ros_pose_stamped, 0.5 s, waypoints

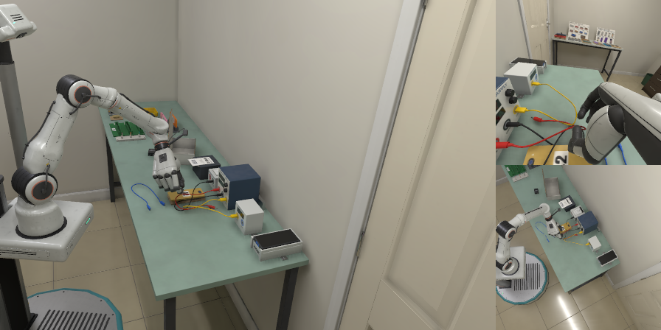R 535 281 83, 41 2 -91, 6 -100 0, 7, tips 25 47 154, 25 88 157, 9 62 105, -14 57 94, -30 55 85. Base. Camera 762 -1201 962, 3 90 -44, 100 1 9
pose: {position: {x: 0.5350, y: 0.2807, z: 0.0833}, orientation: {x: -0.977, y: -0.030, z: -0.210, w: 0.005}}
gripper: {position: 0.0066}
thumb: {thumb_x: 0.0246, thumb_y: 0.0471, thumb_z: 0.1543}
index: {index_x: 0.0251, index_y: 0.0880, index_z: 0.1568}
middle: {middle_x: 0.0092, middle_y: 0.0620, middle_z: 0.1050}
ring: {ring_x: -0.0136, ring_y: 0.0571, ring_z: 0.0937}
little: {little_x: -0.0300, little_y: 0.0553, little_z: 0.0849}
base: {forward: 0.0000, left: 0.0000, turn_left: 0.000}

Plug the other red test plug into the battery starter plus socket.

pose: {position: {x: 0.5474, y: 0.2826, z: 0.0675}, orientation: {x: -0.960, y: -0.185, z: -0.207, w: 0.040}}
gripper: {position: 0.0065}
thumb: {thumb_x: 0.0245, thumb_y: 0.0472, thumb_z: 0.1543}
index: {index_x: 0.0248, index_y: 0.0871, index_z: 0.1566}
middle: {middle_x: 0.0092, middle_y: 0.0622, middle_z: 0.1053}
ring: {ring_x: -0.0137, ring_y: 0.0571, ring_z: 0.0932}
little: {little_x: -0.0297, little_y: 0.0553, little_z: 0.0849}
base: {forward: -0.0002, left: 0.0000, turn_left: 0.001}
